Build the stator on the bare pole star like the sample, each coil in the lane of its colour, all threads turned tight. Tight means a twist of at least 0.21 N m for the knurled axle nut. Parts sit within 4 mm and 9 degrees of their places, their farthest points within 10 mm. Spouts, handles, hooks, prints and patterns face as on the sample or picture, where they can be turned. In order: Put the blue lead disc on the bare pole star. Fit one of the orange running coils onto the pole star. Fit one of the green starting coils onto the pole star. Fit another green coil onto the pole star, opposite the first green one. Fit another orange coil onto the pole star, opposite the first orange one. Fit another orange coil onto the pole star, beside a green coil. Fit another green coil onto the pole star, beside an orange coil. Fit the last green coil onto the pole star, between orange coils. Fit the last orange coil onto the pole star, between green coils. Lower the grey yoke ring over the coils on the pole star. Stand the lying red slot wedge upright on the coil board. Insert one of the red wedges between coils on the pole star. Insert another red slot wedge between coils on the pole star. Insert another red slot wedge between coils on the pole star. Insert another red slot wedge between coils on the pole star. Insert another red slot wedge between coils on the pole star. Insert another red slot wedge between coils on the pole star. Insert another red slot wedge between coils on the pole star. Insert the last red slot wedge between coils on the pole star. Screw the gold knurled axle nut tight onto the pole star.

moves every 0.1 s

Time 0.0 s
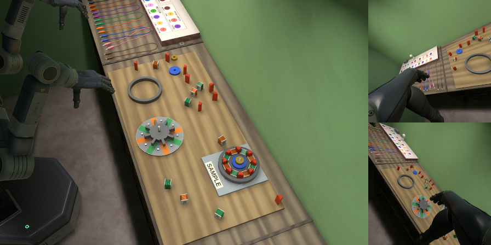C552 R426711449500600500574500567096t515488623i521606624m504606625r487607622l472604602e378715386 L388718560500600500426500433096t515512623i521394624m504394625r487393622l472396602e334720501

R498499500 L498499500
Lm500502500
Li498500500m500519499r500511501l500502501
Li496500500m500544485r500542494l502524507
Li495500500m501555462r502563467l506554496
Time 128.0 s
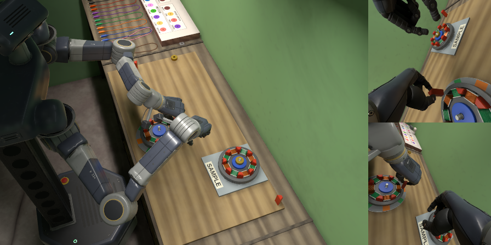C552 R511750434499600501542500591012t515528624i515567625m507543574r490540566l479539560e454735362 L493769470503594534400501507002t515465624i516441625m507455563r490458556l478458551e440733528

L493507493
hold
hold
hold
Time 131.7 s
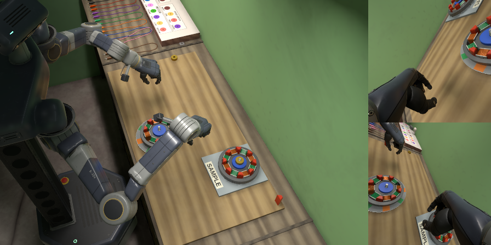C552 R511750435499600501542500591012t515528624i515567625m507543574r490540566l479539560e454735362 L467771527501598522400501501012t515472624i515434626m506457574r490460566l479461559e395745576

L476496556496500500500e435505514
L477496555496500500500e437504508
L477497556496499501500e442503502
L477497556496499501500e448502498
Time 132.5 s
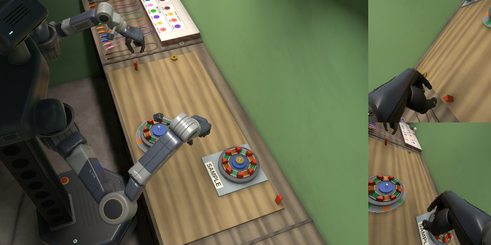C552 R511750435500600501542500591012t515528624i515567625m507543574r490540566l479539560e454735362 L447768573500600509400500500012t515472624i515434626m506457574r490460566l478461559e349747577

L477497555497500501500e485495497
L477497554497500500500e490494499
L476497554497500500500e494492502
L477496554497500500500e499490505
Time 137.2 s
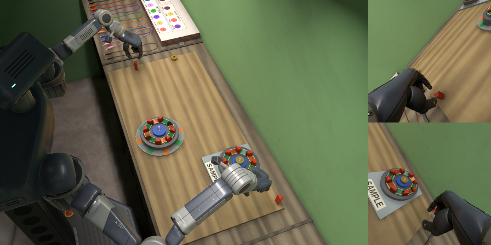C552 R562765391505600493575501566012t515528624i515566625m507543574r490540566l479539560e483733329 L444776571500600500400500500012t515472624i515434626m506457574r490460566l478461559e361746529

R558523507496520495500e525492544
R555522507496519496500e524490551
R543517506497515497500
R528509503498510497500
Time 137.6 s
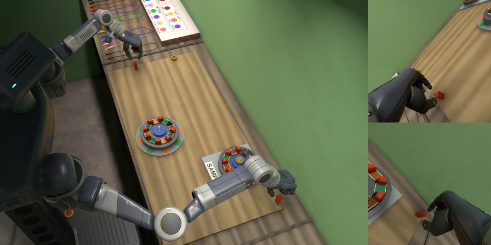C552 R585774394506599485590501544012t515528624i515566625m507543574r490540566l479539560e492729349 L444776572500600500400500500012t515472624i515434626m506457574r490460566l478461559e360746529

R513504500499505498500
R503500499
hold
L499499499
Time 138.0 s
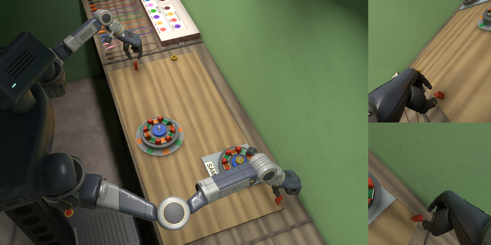C552 R589775395507598484592500540012t515528624i515566625m507543574r490540566l479539560e494728354 L444776571500600500400500500012t515472624i515434626m506457574r490460566l478461559e360746529

hold
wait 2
R499499498
hold
hold
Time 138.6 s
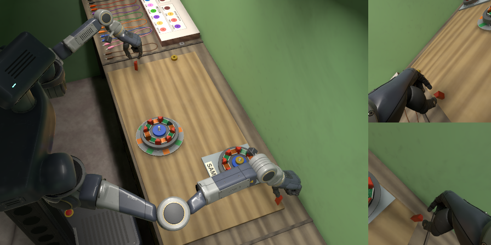C552 R589775394507598484592500540012t515528624i515566625m507543574r490540566l479539560e494728353 L444776572500600500400500500012t515472624i515434626m506457574r490460566l478461559e360746529

hold
L499503499
L500507499
L500512499
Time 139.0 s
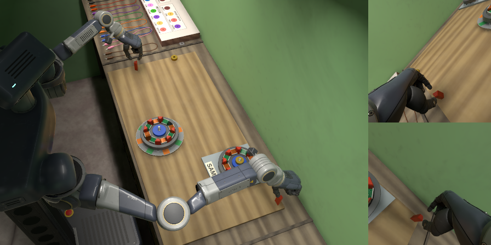C552 R589775394507598484592500540012t515528624i515566625m507543574r490540566l479539560e494728353 L444778572500600500400500500012t515472624i515434626m506457574r490460566l478461559e361747528

L500516499
L500514499
R499500499 L500508499501500499500e499502498
L500504498
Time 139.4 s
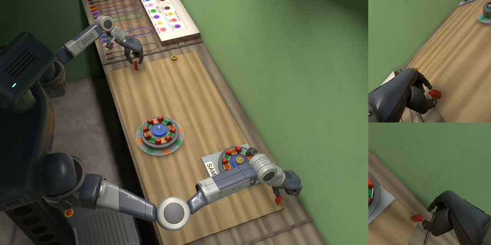C552 R589775395507598484592500540012t515528624i515566625m507543574r490540566l479539560e494728353 L444783572500600500400500500012t515472624i515434626m506457574r490460566l478461559e361749527

hold
L499499499
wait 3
L499500499t500495500i500505500
L499501499500501501500
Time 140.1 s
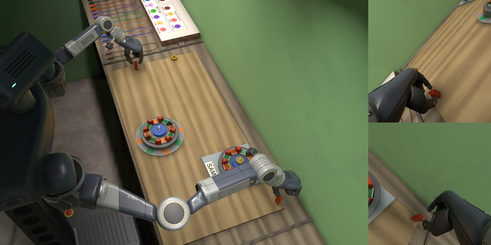C552 R589775394507598484592500540012t515528624i515566625m507543574r490540566l479539560e493728353 L444784571501600500400501500011t515471624i515435626m506457574r490460566l478461559e360750526

Li500506500
Lt500496500i500506500
Lt500496500i501506500
Lt501500500i500502500
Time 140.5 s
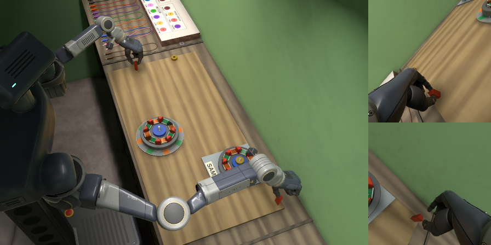C552 R589775394507598484592500540012t515528624i515566625m507543574r490540566l479539560e493728353 L444784571500600500400500501003t515467625i516441626m506457574r490460566l478461559e361749527

L499499499t501496499i501506498
Lt501490497i502511496m500500497r500500497l501500498
Lt501486495i502513495
Lm500500497l501500497
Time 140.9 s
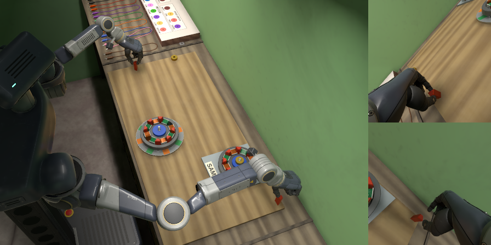C552 R589775395507598484592500540012t515528624i515566625m507543574r490540566l479539560e493728353 L444784571500600500400500501002t515467624i516443626m506457572r491459564l479461558e360749527

L500495498t501486496i502513496m500500497r499500497
L501489496m500500497l500500498
L506481485500497500500i502513495m500500497r500500497l500500498
L512476471500495500500
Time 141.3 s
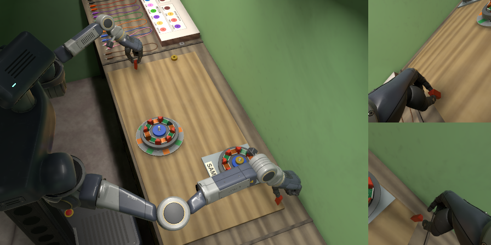C552 R589775395507598484592500540012t515528624i515566625m507543574r490540566l479539560e493728353 L445781570500600500400500500002t515466624i516442626m506457569r490460561l479461556e360748527

L518475459500492500500m500500497r500499497l500499498e497497501
L522477451500490500500e500497502
L524479448500488500500m500500497r500499497l500499498e506498504
L524482447499487500500e513497507
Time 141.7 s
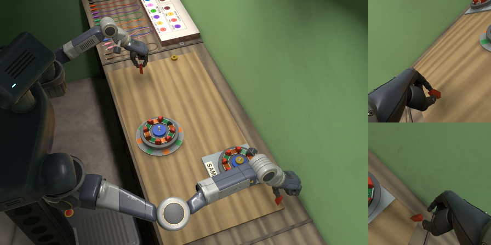C552 R589775394507598484592500540012t515528624i515566625m507543574r490540566l479539560e494728353 L455770549499600501401499484002t515466624i516443625m506456566r490459558l478460553e360747528

L524484446499486500500m500499498r500499498l500499498e520495510
L525486445500486500500e529492513
L525489445500486499500
L525492445499485499500
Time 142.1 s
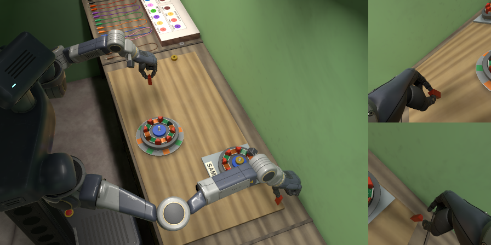C552 R589775394507598484592500540012t515528624i515566625m507543574r490540566l479539560e494728353 L465764528499600501406500467002t515466624i516443625m506455564r490458556l478459551e372745533

L525495445499485500500
L525497445499486500500e566488503
L524500445500486500500e570488495
L524503445500487500500e572493485
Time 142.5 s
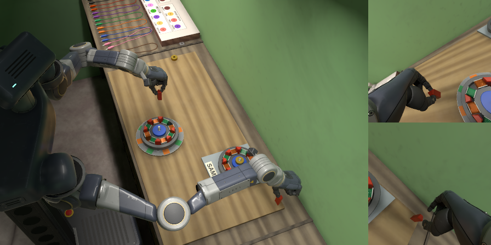C552 R589776394507598484592500540012t515528624i515566625m507543574r490540566l479539560e493728353 L478763500500600500417500445002t515466624i516443625m506455564r490458556l478459551e401740534

L524507445499489500500e568497476
L522511449500491500500e558494474
L515516466500494499500e535491483
L506517484e512497493
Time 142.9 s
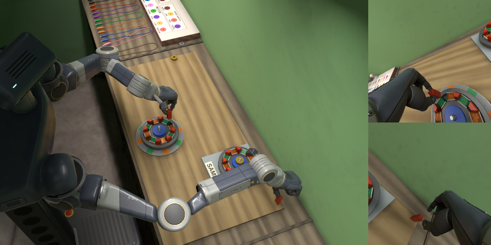C552 R589776394507599484592500540012t515528624i515566625m507543574r490540566l479539560e493728353 L488768480500600501425500433002t515466624i516443625m506455564r490458556l478459551e425737524

L501511495499499500500
hold
hold
hold
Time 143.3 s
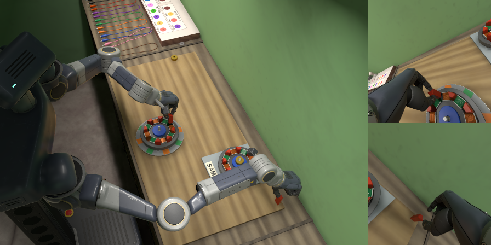C552 R589775394507598484592500540012t515528624i515566625m507543574r490540566l479539560e493728353 L488771479500600500426500433002t515466624i516443625m506455564r490458556l478459551e425738524

R498503500 L499500500500498499500
R498507501 L498502501501497499500
R498512500 L498503501501498500500
R498516500 L499504501
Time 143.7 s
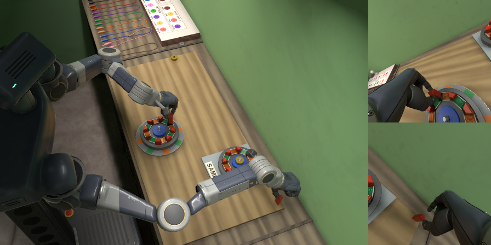C552 R589779394507599484592500540012t515528624i515566625m507543574r490540566l479539560e493730354 L488772479500600501428501431002t515466624i516443625m506455564r490458556l478459551e426739523

R498514500 L499506500
R498509500 L499508500
R498504500500501500500 L499511500
L499514500
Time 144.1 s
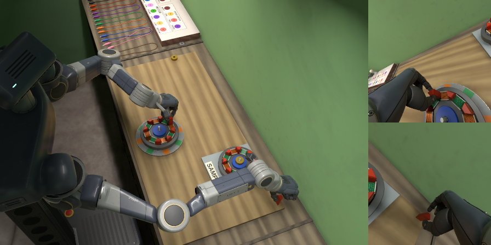C552 R589784394507599484592500539012t515528624i515566625m507543574r490540566l479539560e493732354 L488776479500600501428500430002t515466624i516443625m506455564r490458556l478459551e425741523

L499514500
L498512500e497503501
L499508500
L499505500
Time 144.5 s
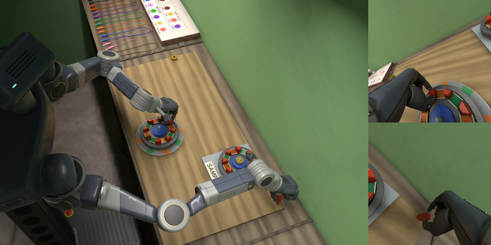C552 R589784395507599484592500539012t515528624i515566625m507543574r490540566l479539560e493732354 L488781479500600501428501431002t515466624i516443625m506455564r490458556l478459551e423743523

hold
hold
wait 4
R498498501
Lt503487496i502513496m500500499r499499500
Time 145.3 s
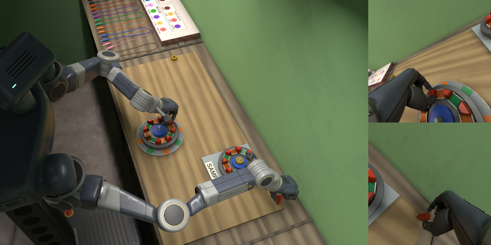C552 R589784395507599484592500539012t515528624i515566625m507543574r490540566l479539560e493732354 L488781479500600501428501430002t515466624i516442626m506455564r490458556l478459551e423743523

R499499500
hold
Rt500504500i500496500 Lt502490497i502510497
R499500500t500505500 Lt500497499i500503499
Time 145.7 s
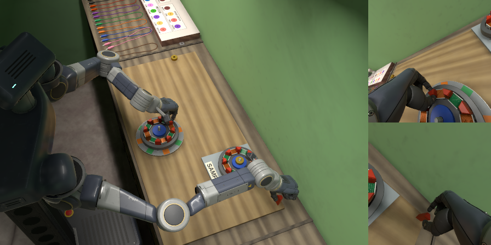C552 R589784395507599484592500539012t515528624i515566625m507543574r490540566l479539560e493732354 L488781479500600501428500430002t515466624i516442626m506455563r490457556l478459551e423743523

R499501499i501495500 Lt500501500i500499500
R498501499500499500500t500504500i501495500 Lt500502500i500498500
Rt500504500i501495500 Lt500504500i500497499
Rt500504500i500495500 L498499500t500505500i499497499
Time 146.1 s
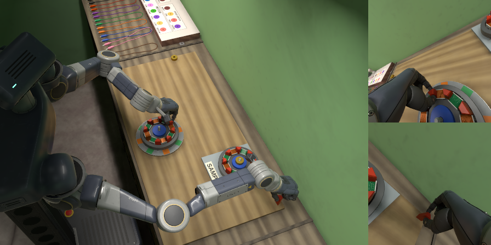C552 R589784394507599484592500540003t515533625i516560626m507543574r490540566l479539560e493732354 L488781479500600501428501430005t515467624i516439626m506455563r490457556l478459551e423743523

Rt500502499i500497499 L498496500t500509500i499493499m500501505r501502503l501501504
Rt501507497i501493497m500500498r500500498l500501499 L499488502t500506500i499495500m500501504r501503504l500501503
R499499500t501512496i502489496m500500497r500500497l501500497 L500482508t500502500i500497500m500501508r500502506l501502506
Rt501513496i502489496m500500497r500500497l501500497 L500483528500498499500t500499500l500500503
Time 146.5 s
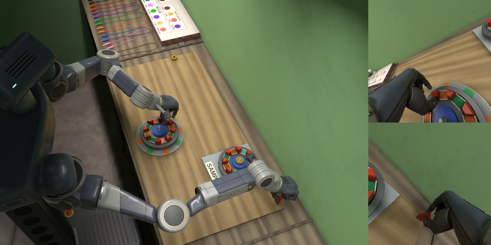C552 R589784394507599484592500540002t515534624i516559625m507544573r490540565l479539559e493732354 L488778480500600501428500430015t515474624i515433625m506456567r490460559l478460554e423741524

R498498501i502489496m500500497r500500497l501500497 L500489548500496500500m500499504l500500503e473492519
R497494501i502488496m500500497r500500497l501500497 L500495558500494500500m500500502r500500502l500500502e468492520
R495489502m500500497r500500497 L501499560500493500500m500500502r500500502e468496516
R485481507m500500497r500500497l500500498 L501501559500493500500m500500502r500500502e471498512
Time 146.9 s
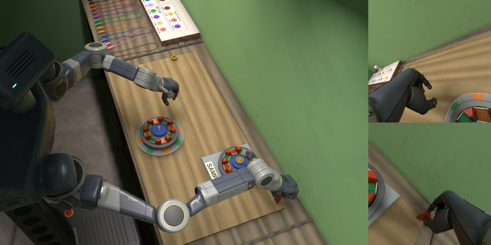C552 R588782395507599484592500540001t515535624i516559625m507544569r490540561l480539555e493731353 L489774504500600500434500425013t515473624i515433625m507457572r490460564l478460558e410739532

R472475514500499500500 L501502559500493500500r500500502l501500501e475498509
R460474520500497500500m500500497r500501498l500501498 L501503559500492499500e479498507
R453475524500497500500e495496480 L500503559500492499500e484498505
R450477526500497500500m500500497r499501498e496495485 L500503559501492500500e490498503
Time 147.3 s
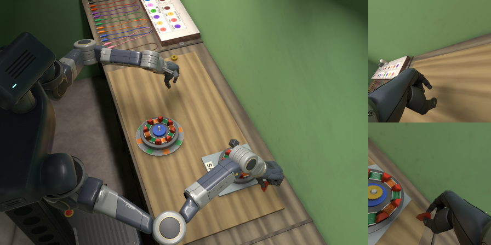C552 R572771403508598484591499542001t515535624i516559625m507544566r491540558l479540552e490730343 L489776531500600500443500418014t515473624i515433625m507457574r490460566l479460559e400737535

R449478527500496501500e498496491 L501504559501492500500l500501500e495497502
R449481527500495501500m500501498r499501499l500501499e499497496 L502505559500492499500e499495502
R449484527500495501500e501497501 L501506559500492499500
R448486527500496501500e502496503 L501506558501492500500
